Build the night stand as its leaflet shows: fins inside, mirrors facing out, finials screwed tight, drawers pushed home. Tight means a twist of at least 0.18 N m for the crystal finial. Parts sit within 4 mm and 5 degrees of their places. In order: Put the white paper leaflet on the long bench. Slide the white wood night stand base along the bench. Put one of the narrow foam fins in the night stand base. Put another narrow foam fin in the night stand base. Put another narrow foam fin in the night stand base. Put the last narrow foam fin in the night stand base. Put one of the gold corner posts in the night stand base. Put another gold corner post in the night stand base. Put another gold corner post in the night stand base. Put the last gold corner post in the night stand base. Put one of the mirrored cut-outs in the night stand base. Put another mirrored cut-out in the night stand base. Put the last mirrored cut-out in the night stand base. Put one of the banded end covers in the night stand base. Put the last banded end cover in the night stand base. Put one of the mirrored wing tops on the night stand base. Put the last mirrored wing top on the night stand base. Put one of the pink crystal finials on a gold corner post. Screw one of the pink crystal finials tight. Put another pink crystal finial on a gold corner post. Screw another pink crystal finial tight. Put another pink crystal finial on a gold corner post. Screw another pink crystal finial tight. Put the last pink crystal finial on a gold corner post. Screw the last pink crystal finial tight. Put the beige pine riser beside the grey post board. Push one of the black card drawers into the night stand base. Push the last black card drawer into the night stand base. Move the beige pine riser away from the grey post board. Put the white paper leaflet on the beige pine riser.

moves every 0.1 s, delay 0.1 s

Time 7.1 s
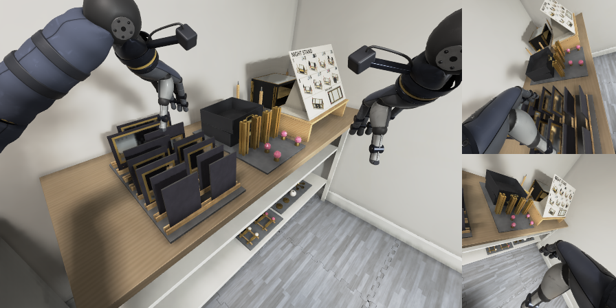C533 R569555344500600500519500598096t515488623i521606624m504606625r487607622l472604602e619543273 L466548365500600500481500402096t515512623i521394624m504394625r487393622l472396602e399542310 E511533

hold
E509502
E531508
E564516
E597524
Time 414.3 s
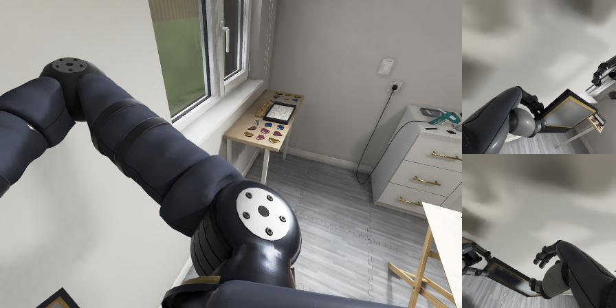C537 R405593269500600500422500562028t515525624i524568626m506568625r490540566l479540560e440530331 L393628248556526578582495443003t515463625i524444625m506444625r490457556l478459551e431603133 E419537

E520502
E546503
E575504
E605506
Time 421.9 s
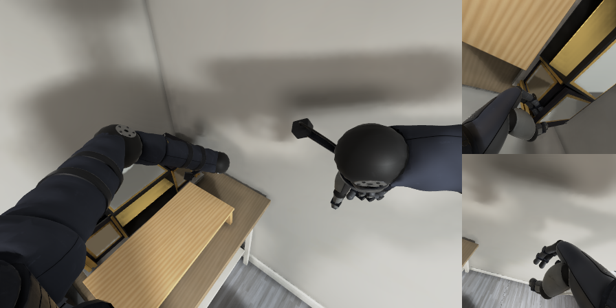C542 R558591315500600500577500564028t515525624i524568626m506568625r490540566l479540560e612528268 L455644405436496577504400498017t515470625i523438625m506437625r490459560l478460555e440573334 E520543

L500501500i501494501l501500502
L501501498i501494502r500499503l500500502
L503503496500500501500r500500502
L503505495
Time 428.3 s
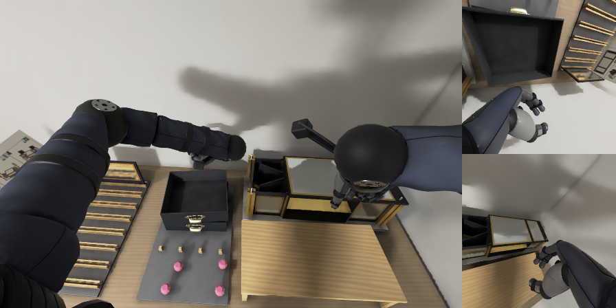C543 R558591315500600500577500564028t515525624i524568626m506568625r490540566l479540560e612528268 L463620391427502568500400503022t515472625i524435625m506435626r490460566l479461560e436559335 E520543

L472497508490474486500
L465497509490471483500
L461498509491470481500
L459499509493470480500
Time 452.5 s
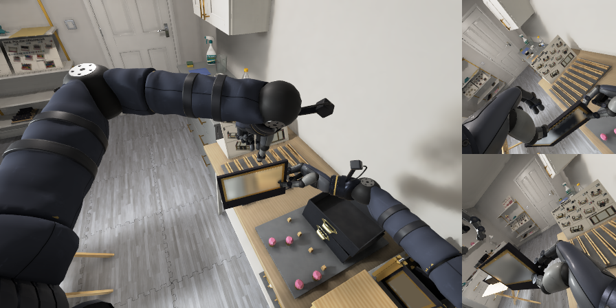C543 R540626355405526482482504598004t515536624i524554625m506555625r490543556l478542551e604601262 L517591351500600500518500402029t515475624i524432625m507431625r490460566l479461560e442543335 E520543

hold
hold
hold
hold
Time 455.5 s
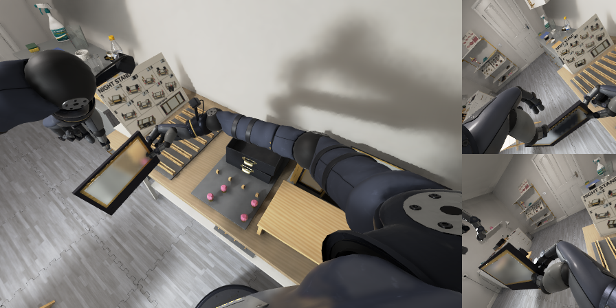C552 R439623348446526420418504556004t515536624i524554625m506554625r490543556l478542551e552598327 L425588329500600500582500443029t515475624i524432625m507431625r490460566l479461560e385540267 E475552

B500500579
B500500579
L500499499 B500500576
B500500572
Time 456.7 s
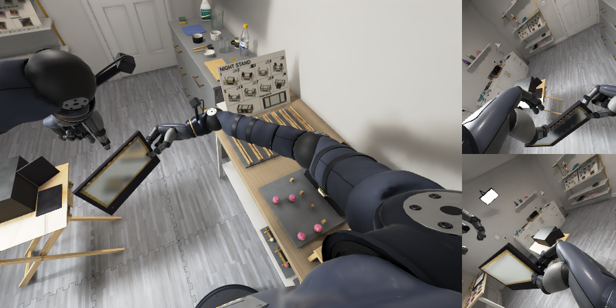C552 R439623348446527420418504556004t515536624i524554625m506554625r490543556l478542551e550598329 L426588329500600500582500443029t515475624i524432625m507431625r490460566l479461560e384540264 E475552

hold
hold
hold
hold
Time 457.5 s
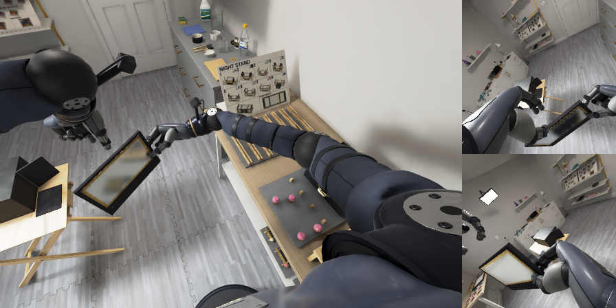C552 R440623347447526419417504556004t515536624i524554625m506554625r490543556l478542551e551597329 L426588329500600500582500443029t515475624i524432625m507431625r490460566l479461560e384540264 E475552

R531499490497492496500
R542498486497490495500
R551498482496488494500
R556499480496486494500e535488500
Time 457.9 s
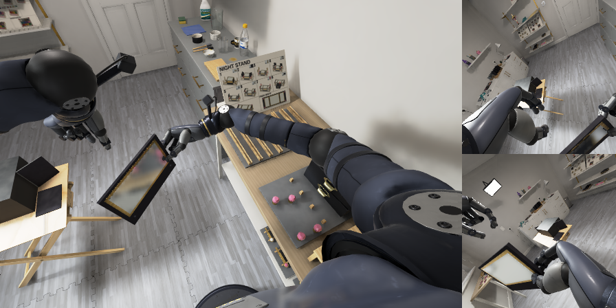C552 R454623343458526413412511546004t515536624i524554625m506554625r490543556l478542551e559596329 L426588329500600500582500443029t515475624i524432625m507431625r490460566l479461560e384540264 E475552

R559499480496485493500
R559499480496485493500
R559500479497485492500
R559500479497485492500
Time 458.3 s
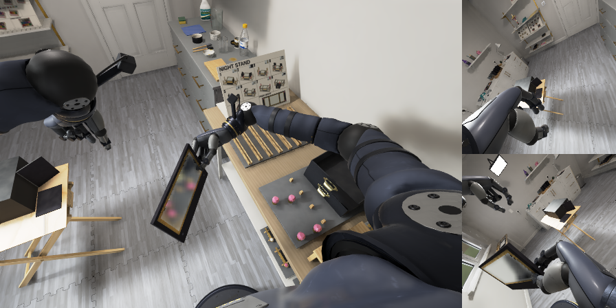C552 R480622334480525405406523526004t515536624i524554625m506554625r490543556l478542551e574591328 L426588329500600500582500443029t515475624i524432625m507431625r490460566l479461560e384540264 E475552

R559500479497485493500e530484494
R559500479498486493500
R559499480499486492500
R559500480499485492500
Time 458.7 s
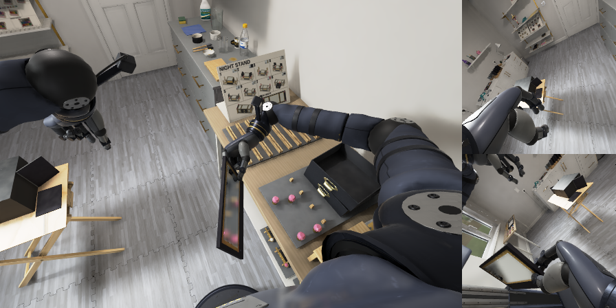C552 R509622324504523403407535504004t515536624i524554625m506554625r490543556l478542551e591582324 L426588329500600500582500443029t515475624i524432625m507431625r490460566l479461560e384540264 E475552

R559501481499485492500
R559501481499486492500
R559501481500486492500
R560501481500485492500
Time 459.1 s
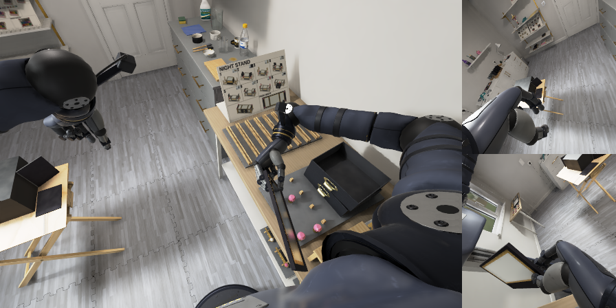C552 R532622317524521405411545488004t515536624i524554625m506554625r490543556l478542551e599578320 L426588329500600500582500443029t515475624i524432625m507431625r490460566l479461560e384540264 E475552

R561501482500485492500
R560502483501485492500
R560502483502484492500
R560502484503484492500
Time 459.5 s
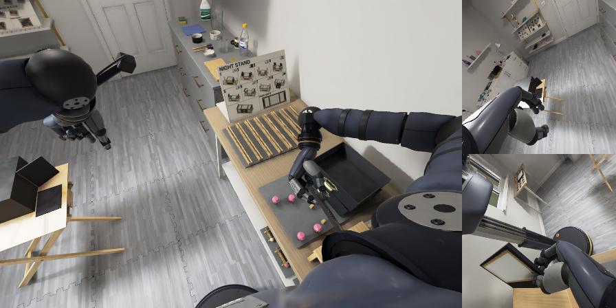C552 R559623309546518413422555471004t515536624i524554625m506554625r490543556l478542551e609571313 L426588329500600500582500443029t515475624i524432625m507431625r490460566l479461560e384540264 E475552

R561502485503484492500
R561502485503484491500
R561503486504483491500
R561504487505482492500
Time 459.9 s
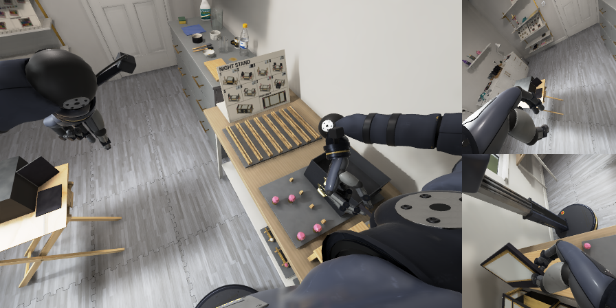C552 R589624303569514429440567456004t515536624i524554625m506554625r490543556l478542551e618560304 L426588329500600500582500443029t515475624i524432625m507431625r490460566l479461560e384540264 E475552

R562504488506481492500
R562504489507480491500
R562505490509478491500
R562506492510476492500
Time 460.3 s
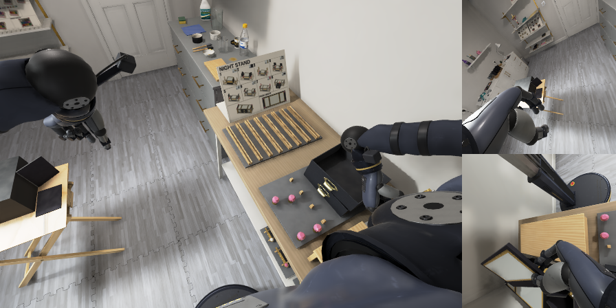C552 R616626299587510452464579450004t515536624i524554625m506554625r490543556l478542551e623550295 L426588329500600500582500443029t515475624i524432625m507431625r490460566l479461560e384540264 E475552

R561508495512474492500e507476480
R559510497514471491500e506476481
R552512501517468492500e503480485
R541514505518465494500
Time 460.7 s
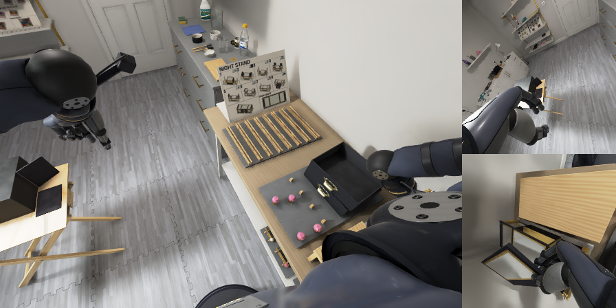C552 R642630299600503493494591459004t515536624i524554625m506554625r490543556l478542551e625540288 L426588329500600500582500443029t515475624i524432625m507431625r490460566l479461560e384540264 E475552

R524518509519464497500
R508522511519465500500
R490529512519466502500
R478534512518467504500
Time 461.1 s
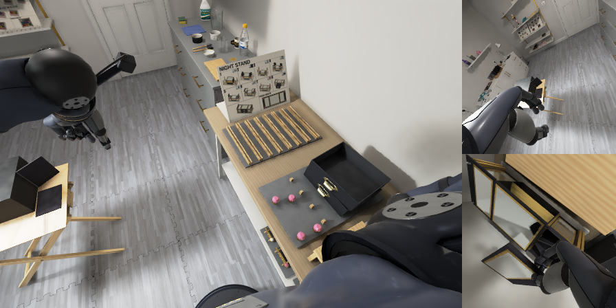C552 R648636305593496536511598484004t515536624i524554625m506554625r490543556l478542551e625540289 L426588329500600500582500443029t515475624i524432625m507431625r490460566l479461560e384540264 E475552

R475539509514474505500
R478541505509482504500
R486535503505490502500
R495526500
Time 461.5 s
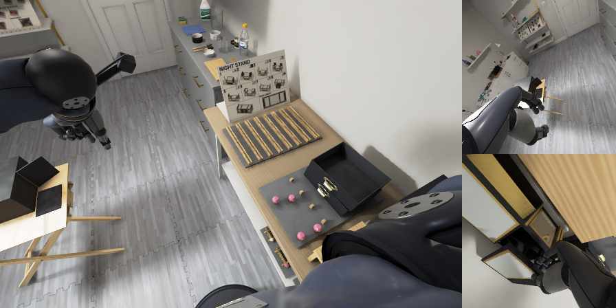C552 R637654309576491564507600506004t515535624i524554625m506554625r490543556l478542551e622561296 L426588329500600500582500443029t515475624i524432625m507431625r490460566l479461560e384540264 E475552

R499514499
hold
hold
hold
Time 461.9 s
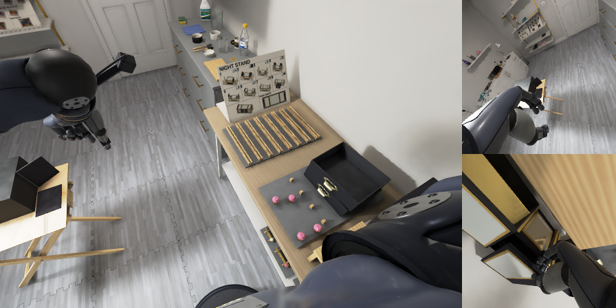C552 R637657309576491565507600506004t515535624i524554625m506554625r490543556l478542551e621564297 L426588329500600500582500443029t515475624i524432625m507431625r490460566l479461560e384540264 E475552

R502500501498503501500
R504500501496505502500
R504502501496504504500t502510498m500496498
R502504500497502504500
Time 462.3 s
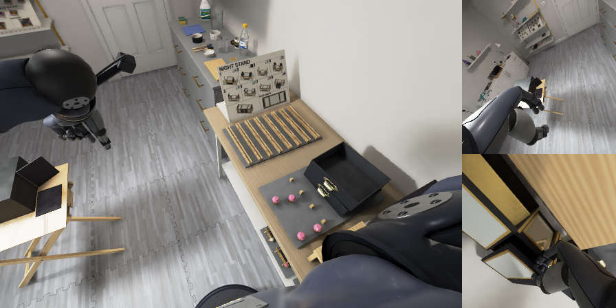C552 R639658309579496561504600501004t515535624i524554625m506554625r490543556l478542551e622562297 L426588329500600500582500443029t515475624i524432625m507431625r490460566l479461560e384540264 E475552

hold
R500501499500500501500
hold
hold
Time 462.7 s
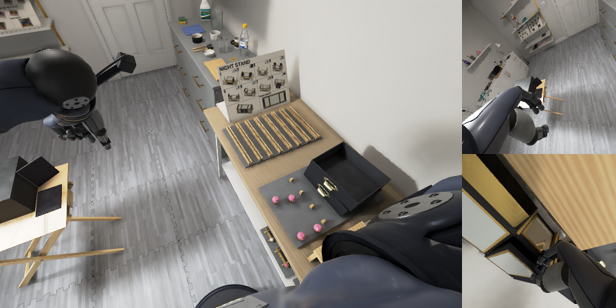C552 R639659309579499561501600500004t516535625i524554625m506554625r490543556l478542551e622561297 L426588329500600500582500443029t515475624i524432625m507431625r490460566l479461560e384540264 E475552

R500500500500500498500
R499501500501500496500
R499502500502499495500
R499502500502499495500t500511496
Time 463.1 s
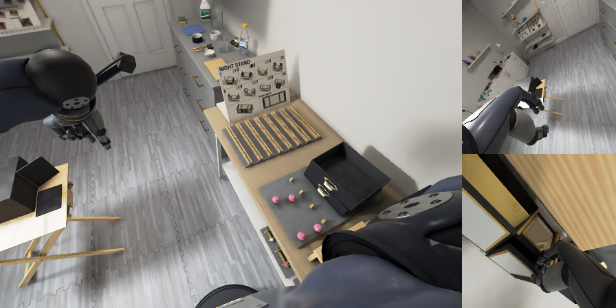C552 R639659310579494561506600502004t516535625i524554625m506554625r490543556l478542551e621564297 L426588329500600500582500443029t515475624i524432625m507431625r490460566l479461560e384540264 E475552

R499503499501500496500
R500505499
R500506499
R499505499
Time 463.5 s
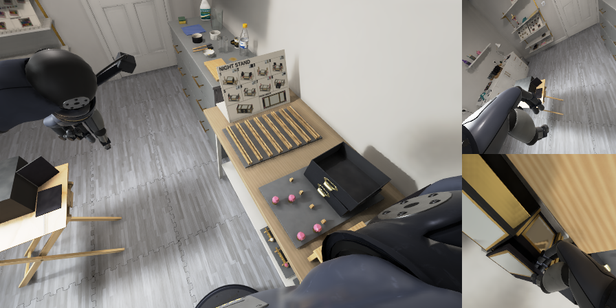C552 R639661309579491561509600502004t515535624i524554625m506554625r490543556l478542551e620568298 L426588329500600500582500443029t515475624i524432625m507431625r490460566l479461560e384540264 E475552

R500503500
hold
hold
hold
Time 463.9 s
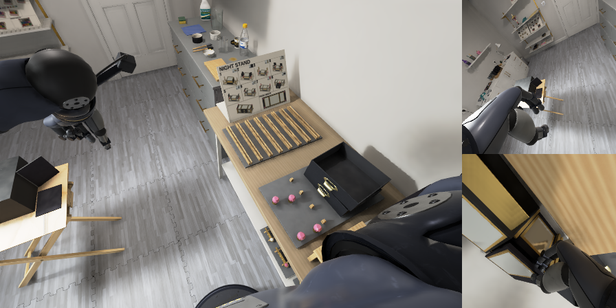C552 R639662309579491561509600502004t515535624i524554625m506554625r490543556l478542551e620569298 L426588329500600500582500443029t515475624i524432625m507431625r490460566l479461560e384540264 E475552

Rt500506498i500497499m500498499
Rt500499500i500499500m500499500
Rt500499500i500502500m500502500
Rt500498500i500503500m500503500
Rt500497500i500504500m500505500
Rt500495500i500508500m500509501r500499502l500499501
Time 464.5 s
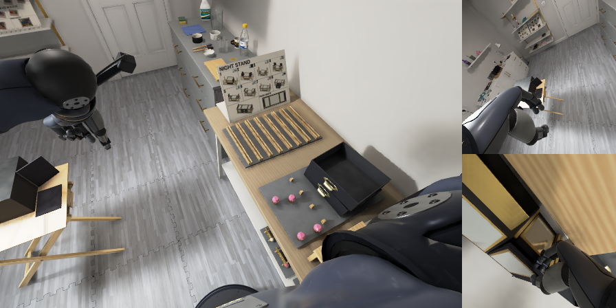C552 R639662309579491561509600503008t515532625i524556625m506555624r490543556l478542551e620568298 L426588329500600500582500443029t515475624i524432625m507431625r490460566l479461560e384540264 E475552

Rt500498500i500509500m500510501r500497503l500498505
Ri500510500m500510501r500498506l500499504
Ri501510501m501508502r500499504l501498504
Rm501507502l501499504
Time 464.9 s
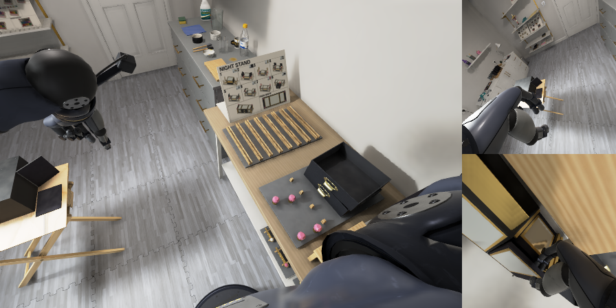C552 R639662309579491561509600503017t515529625i523560624m506562624r490540561l478540555e621568298 L426588329500600500582500443029t515475624i524432625m507431625r490460566l479461560e384540264 E475552

R501502500i501509502r500500502l501500504
R499502499t500501500i501509503r500500502
R498503498m500505503r500500502
R497506497500500500500i501508502r500500502l500500501
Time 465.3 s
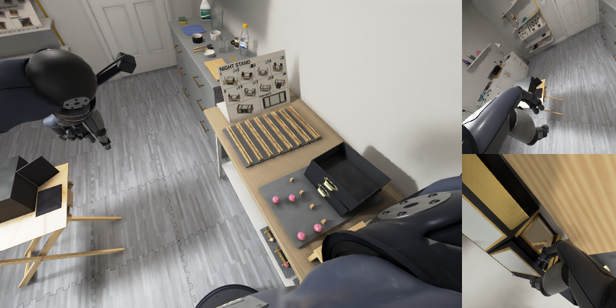C552 R638661309579490561510599503019t515530625i523563625m506565625r490540563l479539559e620569298 L426588329500600500582500443029t515475624i524432625m507431625r490460566l479461560e384540264 E475552

R497509497501500499500r500500502
R498511498501501498500i502508502r500500502
R498509498i502508502m500498499
R494507495500500499500m500496499
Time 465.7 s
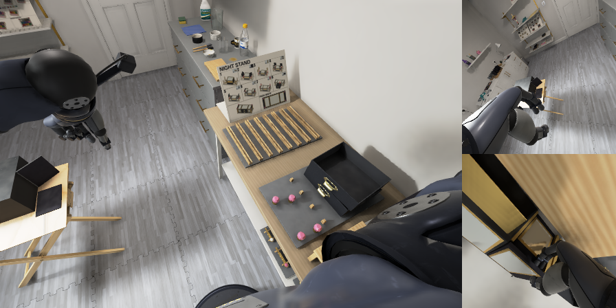C552 R637664308579488560512599504021t515530625i524564625m506568627r490540566l479539560e619574299 L426588329500600500582500443029t515475624i524432625m507431625r490460566l479461560e384540264 E475552

R490503492m500496498e494510504
R484498487i499497500
R481489486i499494499
R481479486i499494499
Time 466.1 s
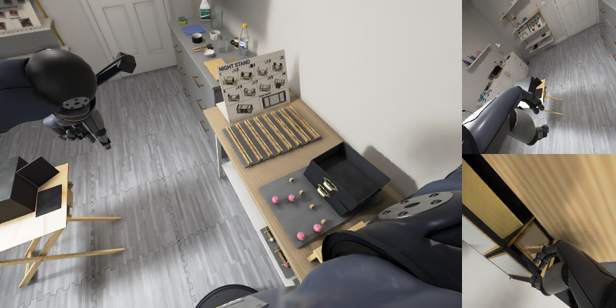C552 R632665305579488561512599504022t515530625i525570627m506564625r490540566l479539560e616577300 L426588329500600500582500443029t515475624i524432625m507431625r490460566l479461560e383540264 E475552

R485475489
R490478492
R494485495
hold
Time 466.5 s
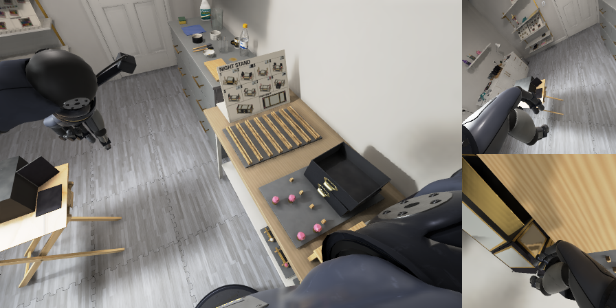C552 R626656300579488560512599504019t515530625i524564626m506564625r490540566l479539560e618573299 L426588329500600500582500443029t515475624i524432625m507431625r490460566l479461560e384540264 E475552

hold
hold
hold
R495499502497501503500t500492500i500507500m500508501
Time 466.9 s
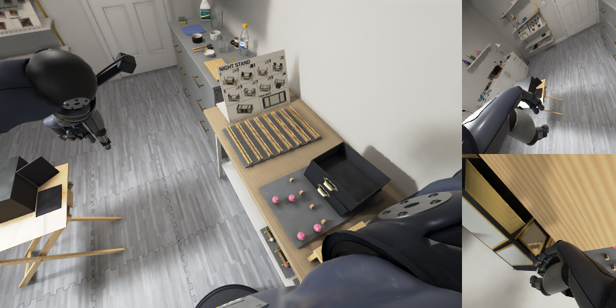C552 R625655299579488561512599504019t515530625i524564626m506564625r490540566l479539560e619572299 L426588329500600500582500443029t515475624i524432625m507431625r490460566l479461560e384540264 E475552

R489498506494501508500t500488500i500511500m500512501
R479498513491502513500m500510500
R469498519489502516500
R458498525486502520500
